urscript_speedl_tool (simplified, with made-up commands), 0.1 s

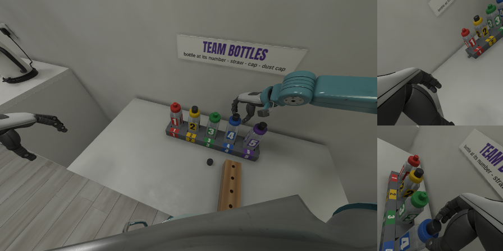R 216 390 362, -1 100 0, -44 0 90, 44, tips 15 20 125, 21 75 126, 4 81 127. L -428 329 198, 0 100 0, -26 0 -96, 85, tips 15 3 124, 21 -97 125, 4 -97 125. Base. Camera 622, 0 78 62, 100 0 0

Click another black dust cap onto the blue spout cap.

right: speedl(in_tool([-0.010, -0.006, -0.024, 0.00, 0.00, 0.00]), a=5)
right: rq_move(134)
right: set_thumb([0.000, 0.000, 0.000])
right: set_index([0.000, 0.000, 0.000])
right: set_middle([0.002, -0.049, -0.005])
left: speedl(in_tool([0.000, 0.000, 0.000, 0.00, 0.00, 0.00]), a=5)
left: rq_move(31)
left: set_thumb([0.000, 0.000, 0.000])
left: set_index([0.000, 0.000, 0.000])
left: set_middle([0.000, 0.000, 0.000])
set_base([0.000, 0.000, 0.00])
